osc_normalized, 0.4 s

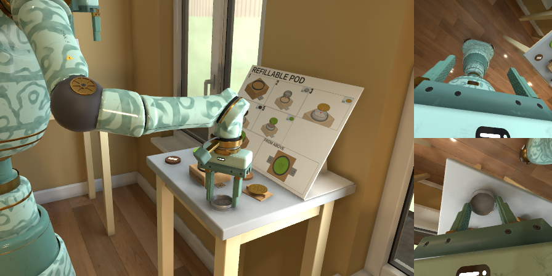R 183 -628 19, 0 1 -100, -11 99 1, 52. L 349 -6 339, 0 0 -100, 0 -100 0, 110. Base. Camera -412 -922 403, 82 47 -34, 51 -86 3

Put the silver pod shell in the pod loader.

[-0.004, 0.000, 0.026, 0.000, 0.000, 0.000, 0.12, 0.000, 0.000, 0.000, 0.000, 0.000, 0.000, -1.00, 0.000, 0.000, 0.000]
